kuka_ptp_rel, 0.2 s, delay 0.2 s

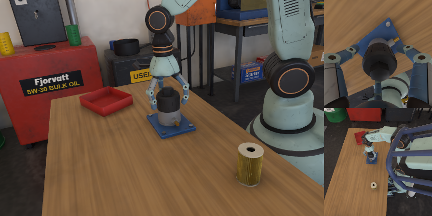R joints 32 -3 124 7 51 124, 283 -175 94, -1 0 -100, -94 -35 1, 96, tips 0 -56 146, 48 28 147, -48 28 147. Torso joints 182. Base. Camera 575 506 427, -33 -83 -44, -91 41 -8

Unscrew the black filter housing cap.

PTP_REL {A1 0.01, A2 -0.59, A3 0.63, A4 -0.28, A5 -0.47, A6 -0.38}
GRIP(57.6)
SET_thumb({thumb_x 0.0, thumb_y -1.3, thumb_z 0.1})
SET_index({index_x -1.6, index_y -1.4, index_z 0.0})
SET_middle({middle_x 1.6, middle_y -1.4, middle_z 0.0})
